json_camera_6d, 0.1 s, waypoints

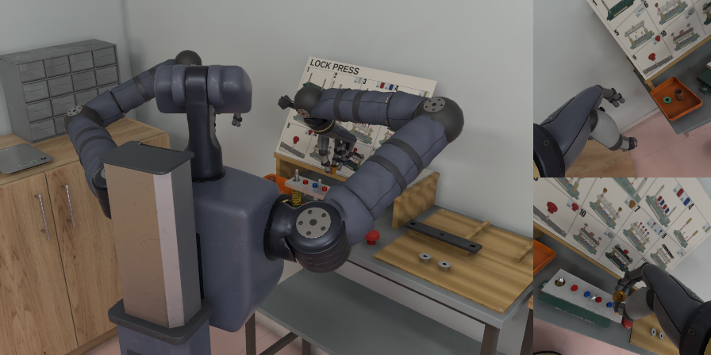R 168 -29 1475, 2 91 41, 73 -29 62, 16, tips 16 30 124, 24 61 125, 6 62 125, -10 43 56, -22 42 51. L -120 -150 1673, 2 91 41, -70 31 -65, 73, tips 15 -3 124, 24 -91 126, 6 -91 125, -10 -40 66, -22 -39 59. Base. Camera 1561, -1 -91 -42
{"right": {"position": [0.168, -0.029, 1.475], "rotation": [-0.682, -0.291, 0.671, 0.731, -0.294, 0.616], "gripper": 0.016, "thumb": [0.016, 0.030, 0.124], "index": [0.024, 0.061, 0.125], "middle": [0.006, 0.062, 0.125], "ring": [-0.010, 0.043, 0.056], "little": [-0.022, 0.042, 0.051]}, "left": {"position": [-0.120, -0.150, 1.673], "rotation": [0.716, 0.278, -0.640, -0.698, 0.306, -0.647], "gripper": 0.073, "thumb": [0.015, -0.003, 0.124], "index": [0.024, -0.091, 0.126], "middle": [0.006, -0.091, 0.125], "ring": [-0.010, -0.040, 0.066], "little": [-0.022, -0.039, 0.059]}, "base": [0.000, 0.000, 0.000]}

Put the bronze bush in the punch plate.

{"right": {"position": [0.128, -0.045, 1.506], "rotation": [-0.669, -0.302, 0.679, 0.744, -0.287, 0.604], "gripper": 0.003, "thumb": [0.017, 0.048, 0.118], "index": [0.023, 0.053, 0.122], "middle": [0.006, 0.052, 0.121], "ring": [-0.010, 0.043, 0.056], "little": [-0.021, 0.041, 0.052]}, "left": {"position": [-0.120, -0.150, 1.673], "rotation": [0.715, 0.279, -0.641, -0.699, 0.308, -0.645], "gripper": 0.074, "thumb": [0.015, -0.002, 0.124], "index": [0.024, -0.091, 0.126], "middle": [0.006, -0.091, 0.125], "ring": [-0.010, -0.040, 0.066], "little": [-0.021, -0.039, 0.059]}, "base": [0.000, 0.000, 0.000]}
